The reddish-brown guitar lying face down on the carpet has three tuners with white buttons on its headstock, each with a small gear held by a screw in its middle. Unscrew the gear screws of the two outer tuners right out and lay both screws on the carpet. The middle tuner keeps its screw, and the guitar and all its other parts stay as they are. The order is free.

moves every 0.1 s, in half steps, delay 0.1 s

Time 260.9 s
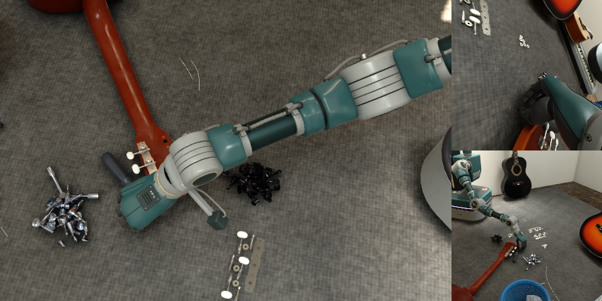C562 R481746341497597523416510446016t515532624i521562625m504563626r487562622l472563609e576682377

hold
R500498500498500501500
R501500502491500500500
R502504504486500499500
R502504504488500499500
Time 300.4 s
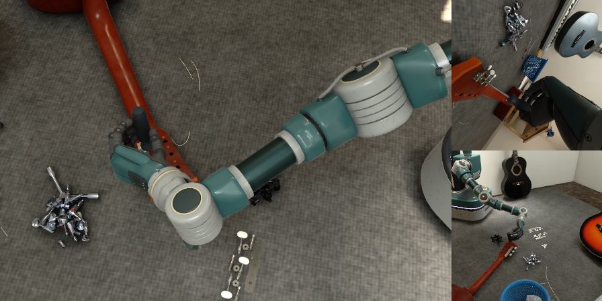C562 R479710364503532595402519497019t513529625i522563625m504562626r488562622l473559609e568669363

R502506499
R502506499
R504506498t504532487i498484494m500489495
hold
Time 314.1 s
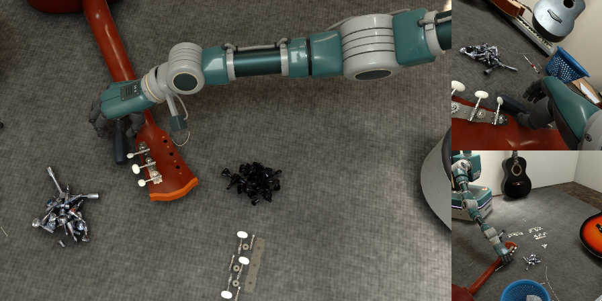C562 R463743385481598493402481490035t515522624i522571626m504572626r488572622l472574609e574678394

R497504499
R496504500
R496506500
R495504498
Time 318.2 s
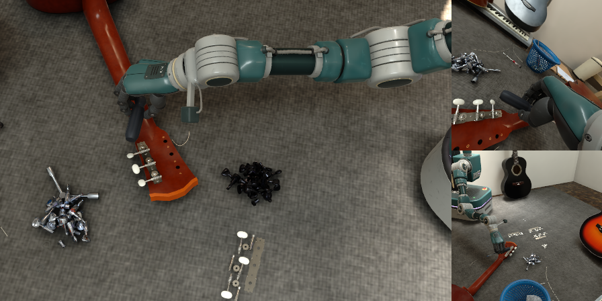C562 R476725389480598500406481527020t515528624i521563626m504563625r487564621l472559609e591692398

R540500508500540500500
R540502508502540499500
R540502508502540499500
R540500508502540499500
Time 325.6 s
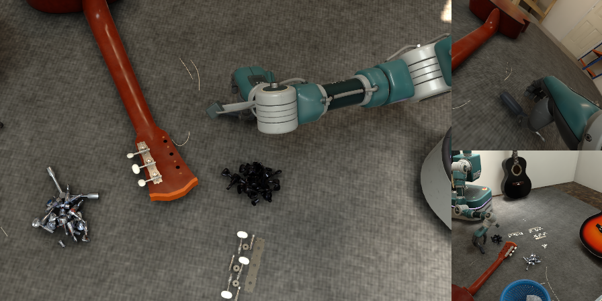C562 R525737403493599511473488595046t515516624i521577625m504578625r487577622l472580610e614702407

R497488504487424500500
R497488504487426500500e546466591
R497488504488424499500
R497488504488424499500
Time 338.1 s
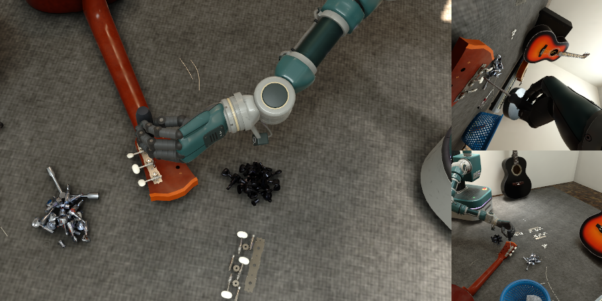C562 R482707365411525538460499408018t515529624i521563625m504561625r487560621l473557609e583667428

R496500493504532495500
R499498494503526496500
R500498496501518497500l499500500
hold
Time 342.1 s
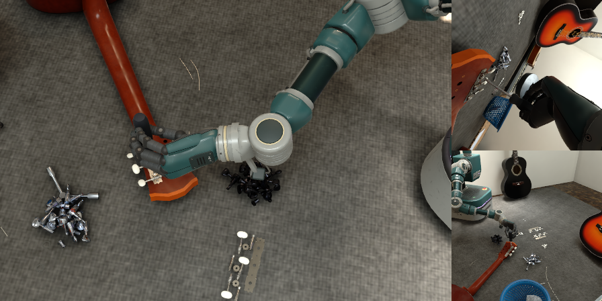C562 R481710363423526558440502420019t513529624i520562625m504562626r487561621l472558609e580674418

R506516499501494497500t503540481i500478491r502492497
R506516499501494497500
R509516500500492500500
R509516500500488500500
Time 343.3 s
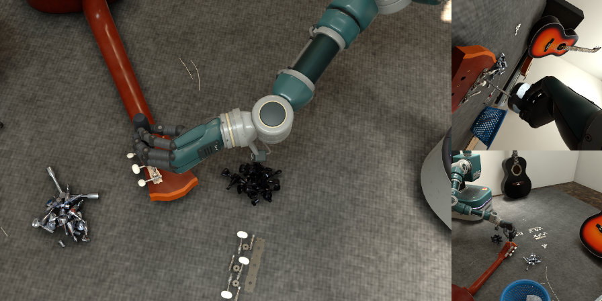C562 R481710363412524542457500410019t512528624i520562625m504562626r488561621l472558609e582669426

Rt506541481
hold
R506516499
R506512499
R505506502t507541481
R505500502
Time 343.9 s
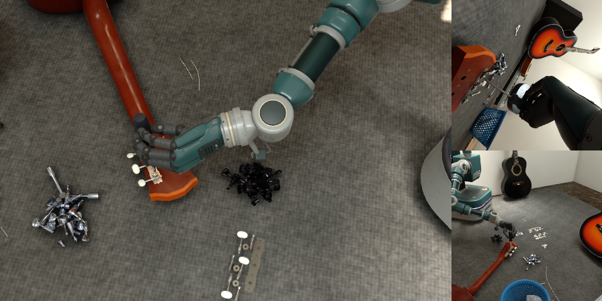C562 R481710363412524541457500410019t513528624i520562625m504562626r488561621l472558609e582668426

R503496501
R503492501
R500488500500502500500
R497488499500512500500
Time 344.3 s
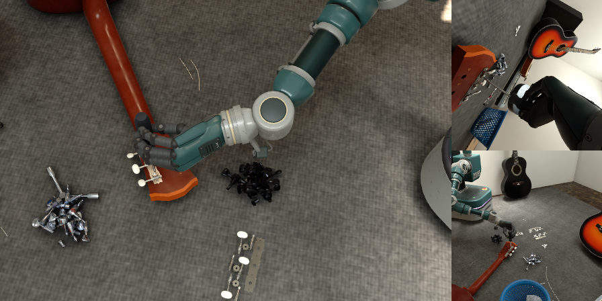C562 R482709364412525541458501409019t515528624i521562625m505561626r489560621l472557609e582667427

R496492497501522497500
R497498495503526496500
R497498495503526496500
R500500496501518497500
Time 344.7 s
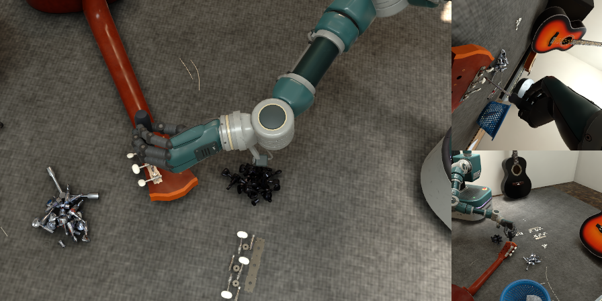C562 R481708364420526554445502417019t516528624i521563625m505561625r489560621l472557609e580671420

hold
hold
hold
hold
hold
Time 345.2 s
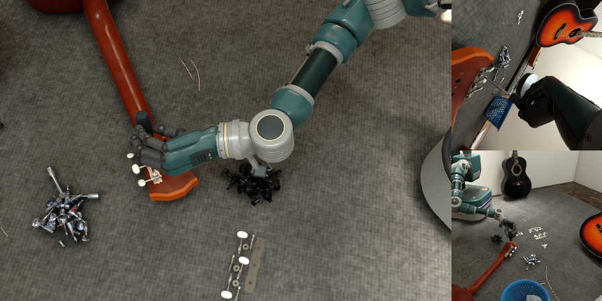C562 R481708364423527558440503420019t516528624i521563625m505561625r489560621l472557609e580672419

hold
R503498501
R504500503
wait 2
R500500500
R502504499
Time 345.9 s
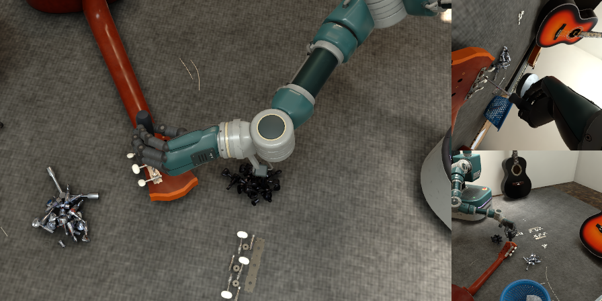C562 R481709364423527558440503420019t516528624i521563625m505561625r489560621l472557609e580672419

R502504499
R502504499
R502506499499500503500
R501508497497500504500
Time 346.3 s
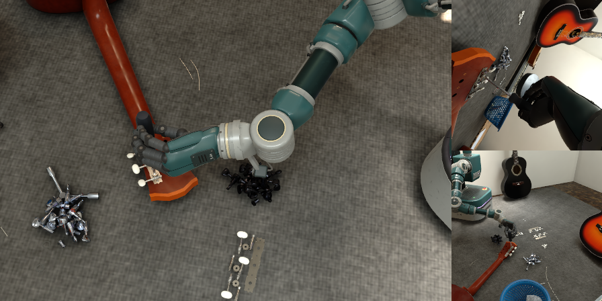C562 R481709364423527558440503420019t515528624i521562625m505561625r489560621l472557609e580672419

R501510497496500502500
R504512498
hold
hold
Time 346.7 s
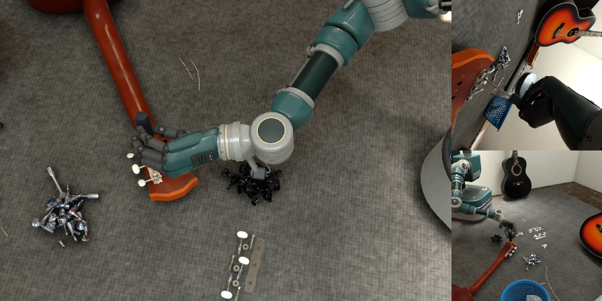C562 R481710364423526558440500420019t514528624i521562625m504561626r488561621l472558609e580673419

hold
R504512500497500499500
Rt507541481l501500500
R505514497
R505514497500500500500
R505516497
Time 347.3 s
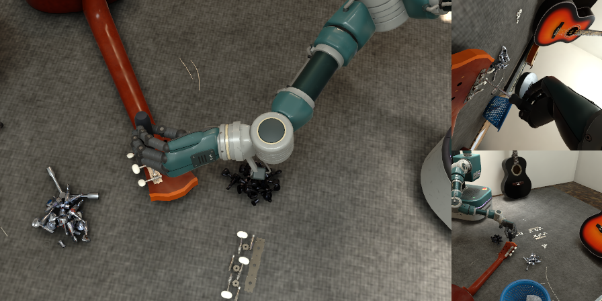C562 R481710364423526558440499420019t514528624i521562625m504561626r488561621l472558609e581673418

R506516499498498501500
R506516499497494499500t508541480i499479492l500499499
R506516499499492498500
R506516499499492498500
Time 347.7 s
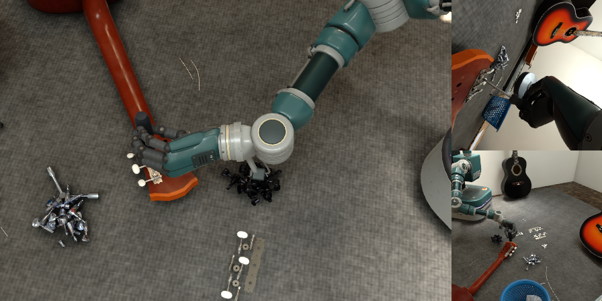C562 R481710364421525556442498419019t513528624i520562625m504561626r488561621l472558609e581673420

R508516498498490501500
R509516500498488501500
R507516501499486498500
R507516501499486498500t510541480r500493497
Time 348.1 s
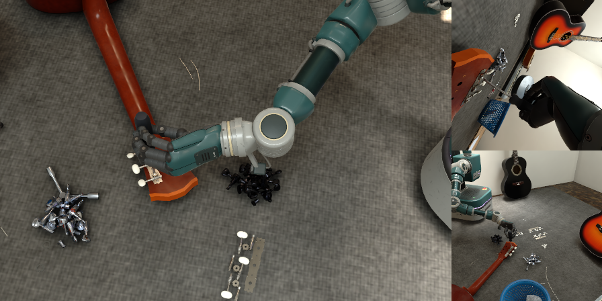C562 R481710364417524550447497415019t513528624i519562625m504562626r488561621l472557608e582671423

R506516499497488499500
R506516499499492498500
hold
R507516496499498498500
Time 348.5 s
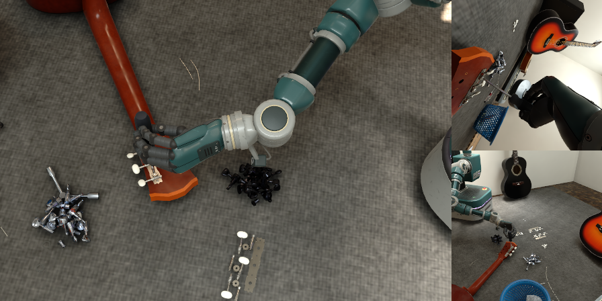C562 R481710364414524545453496412019t514528624i519562625m504561626r488561621l472557608e582670425

R507516496
hold
hold
R505516497501496497500
R506516499501494497500
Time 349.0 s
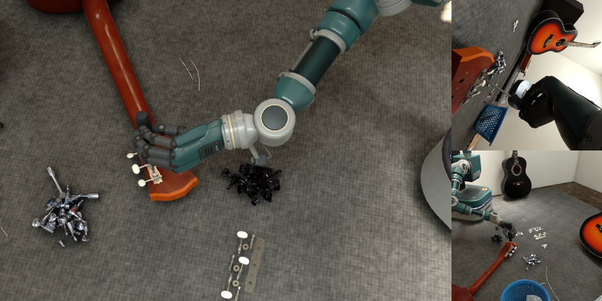C562 R481710364414524545453496412019t514528624i519562625m504561626r488561621l472557608e582670425

R506516499501492497500
R506516499502490499500
R506516499500488500500
R507516501499486498500
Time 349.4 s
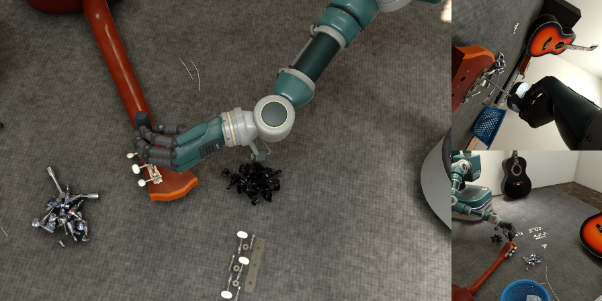C562 R481710364411523539459497409019t514528624i519562625m504562626r488561621l472557608e583668427

R507516501497486499500
R506516499498488501500
R506516499
hold
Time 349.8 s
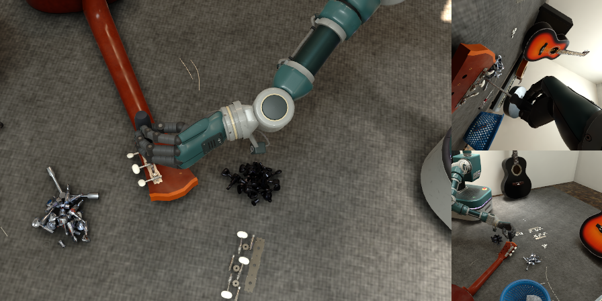C562 R481710364408522533465496406019t514528624i519562625m504561626r488561621l472557608e583667429

hold
R506510499501498497500t510541480i501478491r501494498
R506506499503498496500
R504502500
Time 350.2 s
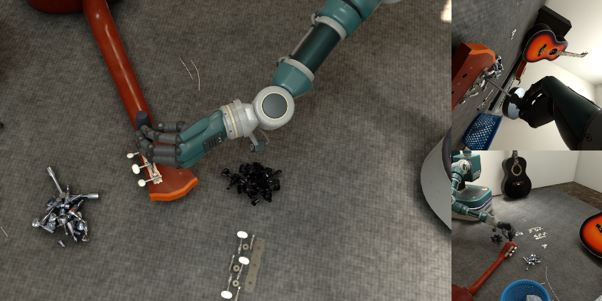C562 R481709364408522532466497406019t516528624i523562626m505561626r488560621l472557608e583666429

R504500500503500496500
R503496501503500496500
R503494501504500498500
R499494498504510498500
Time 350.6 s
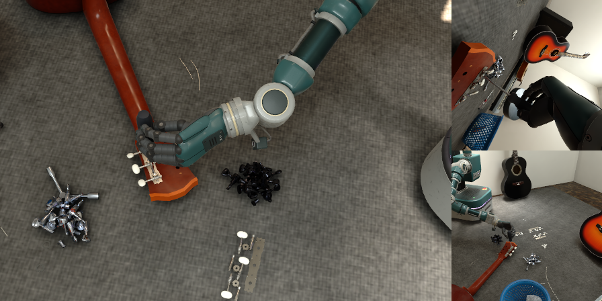C562 R482709364408524533466499406018t519528624i524562626m505560625r488559621l472557608e582664430

R498494496503522496500
R499494494500526496500t503541480r500497499
R497494495503528496500
R497498495503528496500
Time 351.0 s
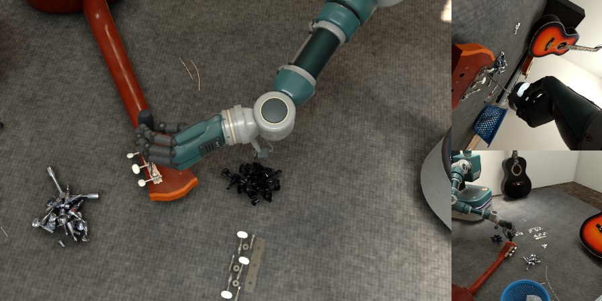C562 R481708364416526548451501413018t521528624i524563626m505560625r488558620l472557608e580667425

R498500496503526496500t501541480
R499500498501516497500
hold
R502498499500502500500t500541480
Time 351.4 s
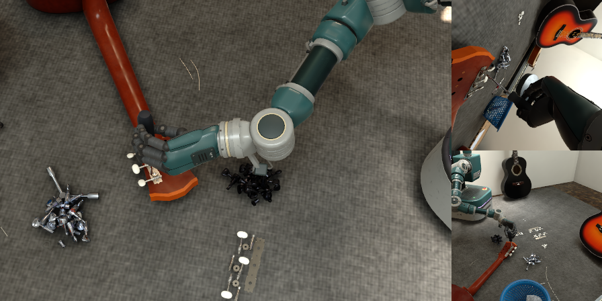C562 R481709364423527558440503420018t520528624i524563626m505560625r488558620l472557608e579670420

hold
hold
hold
hold
R502496499503496501500
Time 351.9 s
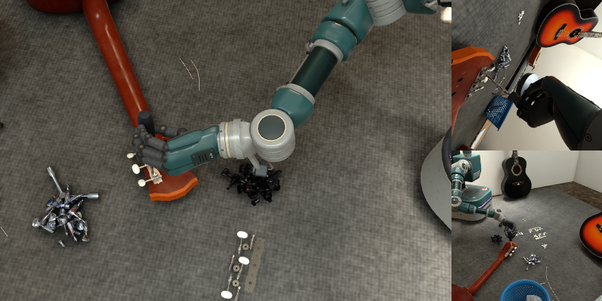C562 R481709364424527559440503420018t519528624i524563626m505560625r488558621l472557608e579670420

R502494499507492501500t500541480i496477490
R504494498509490500500
R504494498507490501500
R503496501504494500500t499541481
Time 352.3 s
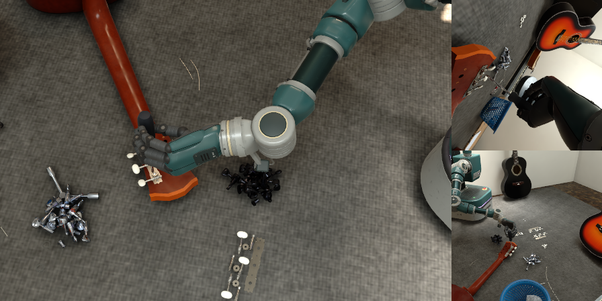C562 R482708363420524555445507417018t519529624i522563626m505560625r488558621l472557608e579668422

R502500499
hold
hold
hold
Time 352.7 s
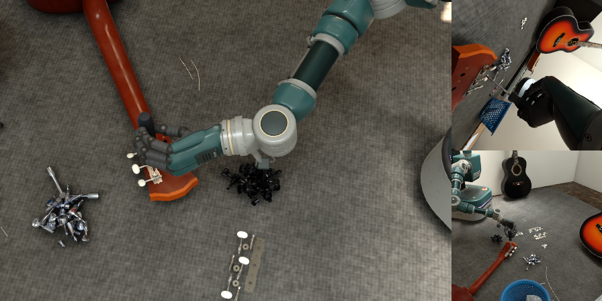C562 R482708363419524554446508416018t518528624i522563626m505561625r488559621l472557608e579668422

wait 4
R499498498t499541481
R500500496
hold
hold
R500500500
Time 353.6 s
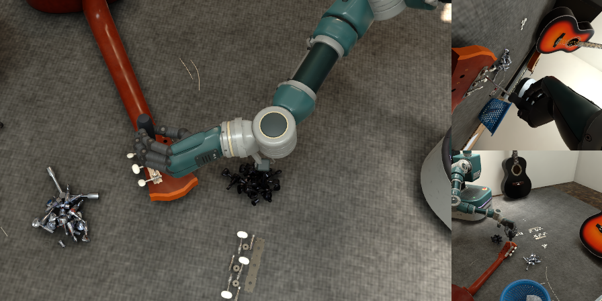C562 R482708363419524554446508416018t517528624i522563626m505561625r488559621l472557608e579669421

R500502500
R502504499498500501500
R502506499497500504500
R502508499t499541480
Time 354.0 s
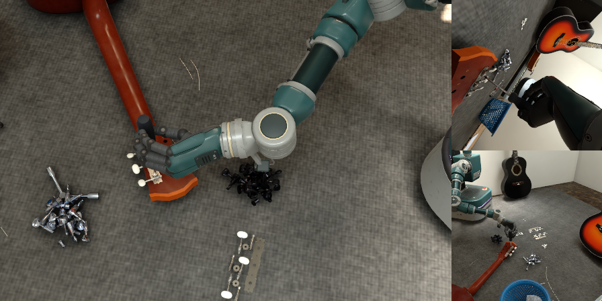C562 R482709363419523554446507416019t517528624i522562626m505561625r488559621l472557608e579669421

R502510499496500502500
R504512498
R504512498497502499500
R504512498
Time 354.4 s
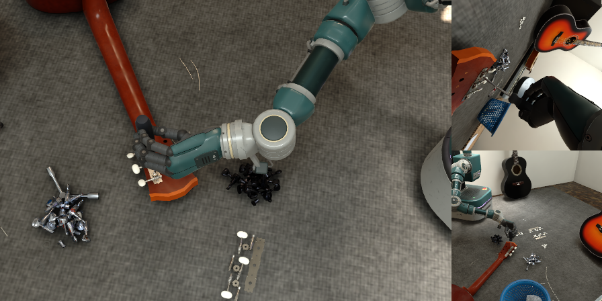C562 R482709363419523554445504416019t514528624i522562625m504561625r488560621l472557608e580670420

R504512498499500498500
hold
hold
R505512502498500501500
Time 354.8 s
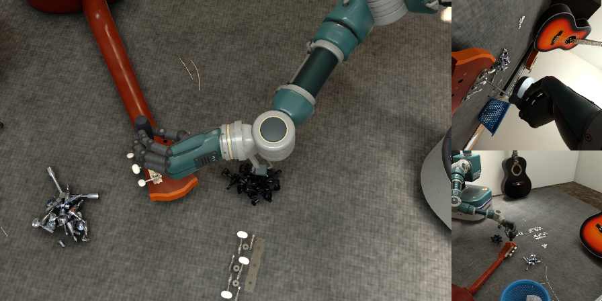C562 R481709362419523554445503416019t514528624i522562625m504561625r488561621l472557608e580671420

R505512502496500502500
R507512501496500500500t503541481r501493498
R508512503496498500500
R506512503495496503500
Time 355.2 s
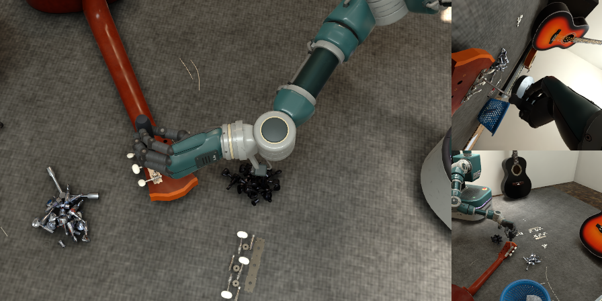C562 R482710363418523553445500416019t513528624i522562625m504562625r488561622l472557608e580671421

R506512503495494503500
R507512501496494500500t505541481
R507512501499492498500
R506512499499492498500
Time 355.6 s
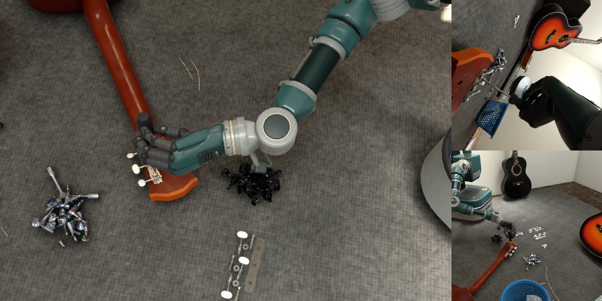C562 R482710364416522549449496414019t513528624i522562625m504562626r488561622l472557608e581670423

R506512499500492500500
hold
hold
hold
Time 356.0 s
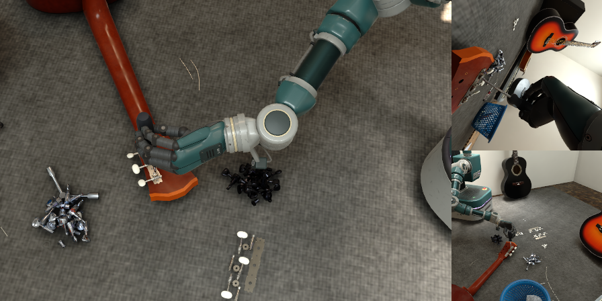C562 R482710364414521547451496413019t513528624i522562625m504562626r488561622l472557608e582670424

hold
R506514499497500499500
R506516499t506541481r501492497
R505518497
R507520496496498497500
hold
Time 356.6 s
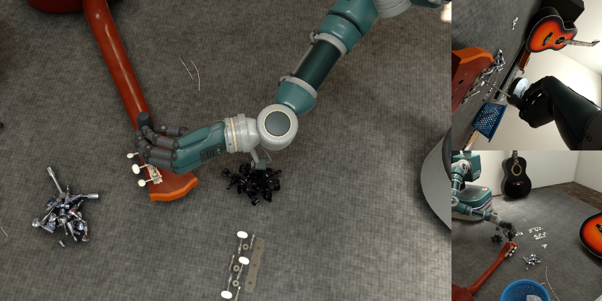C562 R482710364414521547451494413019t513528624i522562625m504562626r488561622l472557609e582670424

R508520498499498498500t508541480
R508520498499496498500t507543479m500487494r500494498
R508520498499494498500
R508520498499492498500
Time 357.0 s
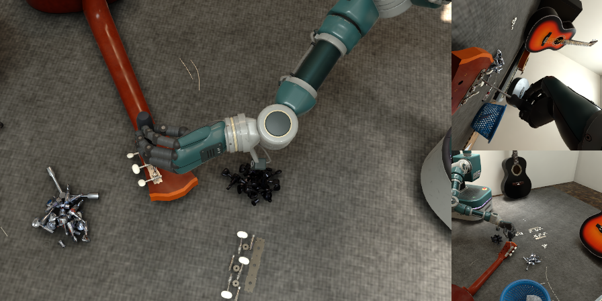C562 R482710364413521545453493412019t513528624i522562625m504562626r488562622l472558609e582670425

hold
hold
R506512499500498496500
R506506499
